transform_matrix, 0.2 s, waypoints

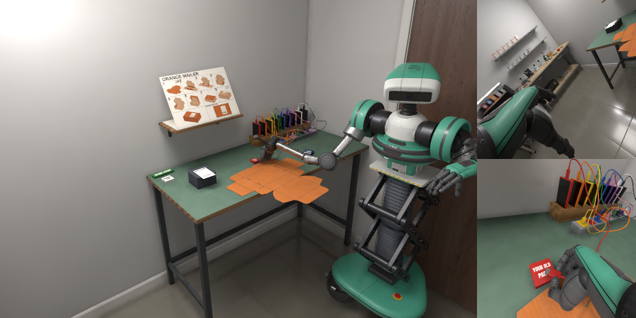R 328 -724 862, 28 -33 -90, -77 -64 0, 4, tips 18 33 106, 18 60 107, 7 44 65, -10 42 57, -22 42 52. L 370 341 1129, 24 -13 -96, -84 46 -27, 96, tips 15 12 123, 21 -106 124, 4 -106 125, -13 -107 122, -28 -104 102. Base. Camera 1556 757 1763, -53 -74 -42, -80 60 -4
right matrix: 0.578 -0.767 0.278 0.328 -0.694 -0.641 -0.327 -0.724 0.429 -0.004 -0.903 0.862; gripper: 0.004; thumb: 0.018 0.033 0.106; index: 0.018 0.060 0.107; middle: 0.007 0.044 0.065; ring: -0.010 0.042 0.057; little: -0.022 0.042 0.052
left matrix: -0.480 -0.845 0.236 0.370 -0.877 0.462 -0.133 0.341 0.003 -0.271 -0.963 1.129; gripper: 0.096; thumb: 0.015 0.012 0.123; index: 0.021 -0.106 0.124; middle: 0.004 -0.106 0.125; ring: -0.013 -0.107 0.122; little: -0.028 -0.104 0.102
base: 0.000 0.000 0.000

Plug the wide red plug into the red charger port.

right matrix: 0.578 -0.767 0.278 0.328 -0.694 -0.641 -0.327 -0.724 0.429 -0.003 -0.903 0.861; gripper: 0.001; thumb: 0.018 0.036 0.105; index: 0.019 0.057 0.105; ring: -0.010 0.042 0.058
left matrix: -0.480 -0.845 0.237 0.370 -0.877 0.462 -0.133 0.341 0.003 -0.271 -0.963 1.129
